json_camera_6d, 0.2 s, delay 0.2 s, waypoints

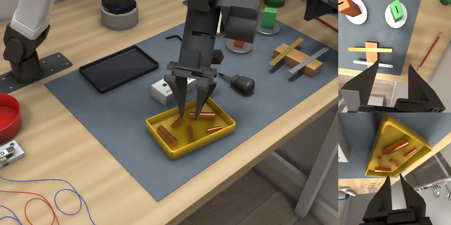R 40 1 761, -17 98 13, 96 19 -22, 26. L 352 -241 956, -7 69 72, 78 -41 47, 75. Camera 581, 3 -72 -69
{"right": {"position": [0.040, 0.001, 0.761], "rotation": [0.242, -0.083, 0.967, 0.956, 0.193, -0.222], "gripper": 0.026}, "left": {"position": [0.352, -0.241, 0.956], "rotation": [-0.620, -0.600, 0.506, 0.781, -0.411, 0.470], "gripper": 0.075}}

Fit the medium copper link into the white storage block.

{"right": {"position": [0.044, 0.023, 0.782], "rotation": [0.179, 0.079, 0.981, 0.965, 0.183, -0.190], "gripper": 0.026}, "left": {"position": [0.352, -0.241, 0.956], "rotation": [-0.620, -0.600, 0.506, 0.781, -0.411, 0.470], "gripper": 0.075}}
